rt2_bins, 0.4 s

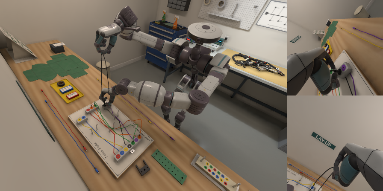R 858 -237 455, 42 0 -91, 91 1 42, 0, tips 24 51 134, 28 65 135, 9 56 79. L 874 -253 68, 43 -4 -90, -1 100 -5, 4, tips 24 -40 133, 26 -76 135, 9 -53 89. Base. Camera 1208 351 777, -59 -45 -67, -68 72 11

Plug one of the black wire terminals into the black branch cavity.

0 128 128 128 128 128 128 255 128 128 128 128 128 128 128 128 128 120 128 144 122 111 129 233 128 127 127 128 129 128 128 127 131 128 128 128
